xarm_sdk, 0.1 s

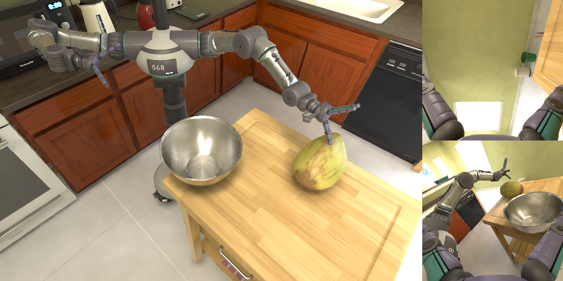R 308 -89 1239, 11 99 -7, 95 -13 -29, 83, tips 0 -73 78, 8 72 81, -8 72 81. L 509 533 1160, 82 58 -6, -6 -2 -100, 83, tips 0 73 78, 8 -73 80, -8 -73 80. Camera 937 179 1621, -65 0 -76, 2 100 -1
right.set_servo_cartesian([308.1, -88.9, 1239.1, -103.3, -72.4, 6.2])
right.set_gripper_position(850)
right.move_thumb(0.0, -73.1, 78.5)
right.move_index(7.6, 72.3, 80.5)
right.move_middle(-7.6, 72.3, 80.5)
left.set_servo_cartesian([509.3, 533.0, 1160.2, -93.3, 0.8, -54.8])
left.set_gripper_position(850)
left.move_thumb(0.0, 73.3, 78.3)
left.move_index(7.6, -72.7, 80.1)
left.move_middle(-7.6, -72.7, 80.1)

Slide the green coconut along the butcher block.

right.set_servo_cartesian([308.2, -88.9, 1239.1, -103.3, -72.4, 6.2])
right.move_thumb(0.0, -72.7, 78.9)
right.move_index(7.6, 72.8, 79.8)
right.move_middle(-7.6, 72.8, 79.8)
left.set_servo_cartesian([508.5, 549.2, 1156.3, -85.6, 0.2, -53.2])
left.move_thumb(0.0, 73.3, 78.2)
left.move_index(7.6, -73.3, 79.4)
left.move_middle(-7.6, -73.3, 79.4)
